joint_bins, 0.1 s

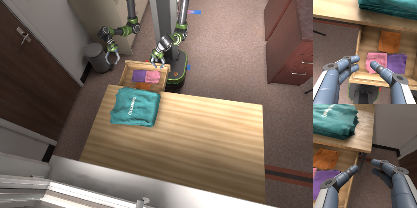R joints 26 4 122 50 -106 55, 558 -314 903, 73 -1 -69, 18 -96 21, 30, tips 0 -24 146, 12 23 146, -12 23 147. L joints -11 15 115 37 -103 115, 551 72 901, 25 1 -97, 4 -100 0, 24, tips 0 21 145, 12 -20 146, -12 -20 146. Torso joints 534. Base. Camera 1397 365 2022, -41 -19 -89, -20 97 -11

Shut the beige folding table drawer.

120 122 132 120 129 121 60 128 128 128 128 128 128 128 128 128 134 129 129 131 125 124 48 128 128 128 128 128 128 128 128 128 128 128 128 128
